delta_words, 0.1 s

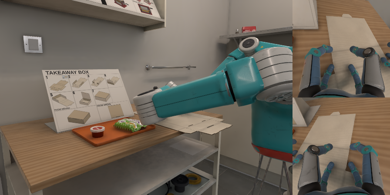R 189 240 1108, -71 62 32, 70 69 21, 59, tips 0 -37 123, 37 0 123, 0 36 123, -37 0 123. L 58 240 990, -26 63 73, 28 -68 68, 60, tips 0 37 123, 36 0 123, 0 -36 123, -36 0 123. Base. Camera 275, 0 16 99, 100 0 0

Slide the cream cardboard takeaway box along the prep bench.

R left 1 down 1 away 1 tipaway 0 open 2t500500499i500500500m500502500r499500500 L down 2 away 1 tipaway 0 open 3t500499500i501500500m500496500r499500500 B499500500
